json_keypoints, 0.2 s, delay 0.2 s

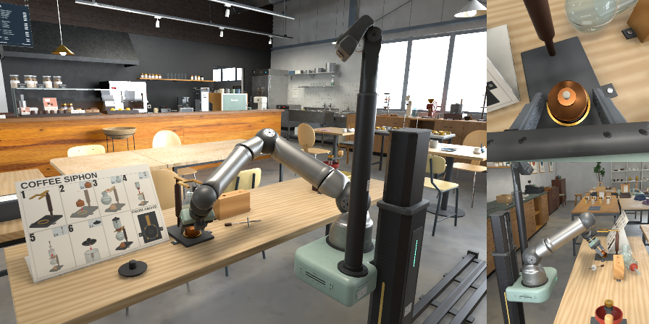R 435 416 37, 65 -15 -75, -23 -97 0, 70. Base. Camera -537 963 525, 76 -62 -21, -63 -78 1
{"arm": {"points": [356.8, 434.8, 126.6, 444.9, 459.9, 37.0, 424.2, 372.4, 37.2]}, "base": [0.0, 0.0, 0.000]}

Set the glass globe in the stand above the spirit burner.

{"arm": {"points": [337.5, 439.0, 149.7, 425.2, 464.0, 59.6, 404.4, 376.5, 60.0]}, "base": [0.0, -0.2, 0.000]}
